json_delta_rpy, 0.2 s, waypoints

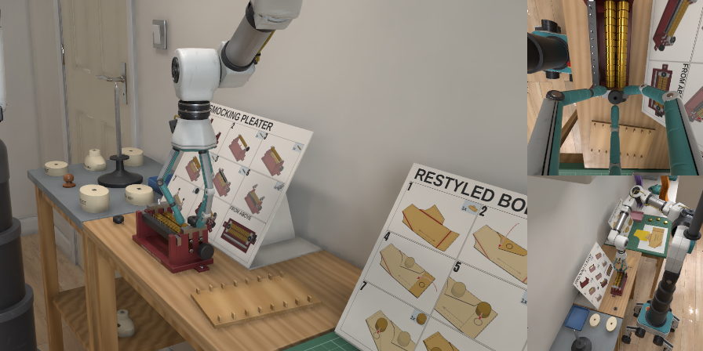R 376 -27 97, -1 1 -100, 93 -37 -1, 34, tips 0 -24 200, 20 11 199, -20 11 199. Camera 4 -1041 500, 44 85 -28, 89 -45 3

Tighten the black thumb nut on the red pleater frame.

{"arm": {"position": {"x": 0.2, "y": 0.0, "z": 0.3}, "rotation": {"roll": -0.1, "pitch": -0.5, "yaw": 33.5}, "thumb": {"thumb_x": 0.0, "thumb_y": 0.8, "thumb_z": -0.7}, "index": {"index_x": 0.1, "index_y": 0.0, "index_z": -0.1}, "middle": {"middle_x": -0.1, "middle_y": 0.0, "middle_z": -0.1}}}
